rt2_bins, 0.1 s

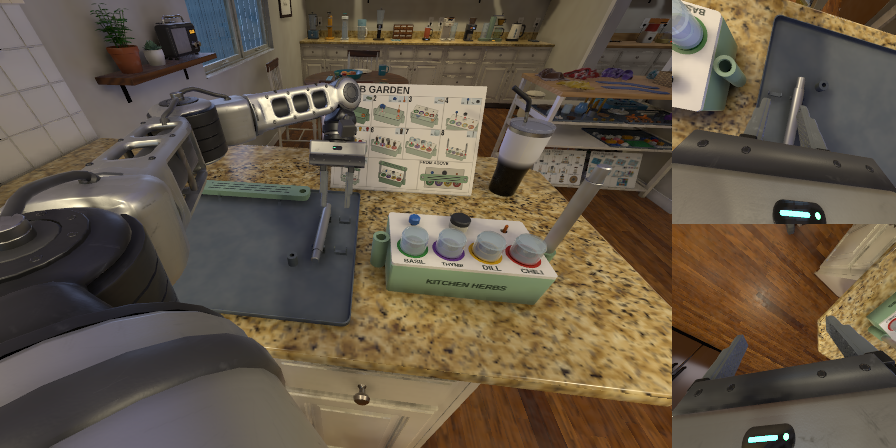R 380 -319 340, 0 0 -100, 0 100 0, 110. L 412 388 120, -40 -33 -85, -64 77 0, 38. Base. Head 46 40. Camera 99 61 439, 53 55 -64, 72 -69 0

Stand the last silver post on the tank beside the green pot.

0 128 128 128 128 128 128 0 125 137 117 125 131 128 168 128 128 128 128 128
